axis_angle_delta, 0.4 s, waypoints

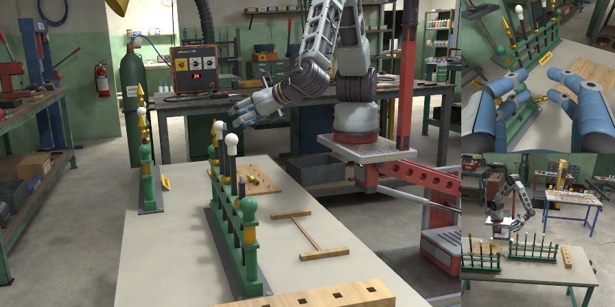R 773 223 287, 59 -66 -46, -77 -63 -9, 26, tips 18 -21 146, 18 21 146, -18 21 146, -18 -21 146. Base. Camera 1035 1384 505, -19 -95 -26, -98 21 -5

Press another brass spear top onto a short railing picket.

position: 1.3 -6.1 -1.2; rotation: 0.64 0.18 -0.74 33.7; gripper: 2.9; thumb: 0.0 -0.1 0.1; index: 0.0 0.2 0.1; middle: 0.0 0.2 0.1; ring: 0.0 -0.2 0.1
base: 0.0 0.0 0.0
